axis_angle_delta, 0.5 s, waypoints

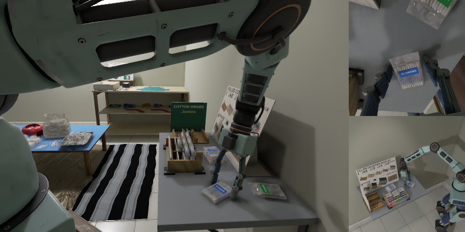R 538 -118 23, -25 8 -97, -31 -95 0, 72. Base. Camera 43 -283 400, 76 58 -28, 61 -79 3

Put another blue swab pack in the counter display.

position: 0.0 0.0 0.0; rotation: -0.31 -0.83 0.46 0.1; gripper: 5.4
base: 0.0 0.0 0.0
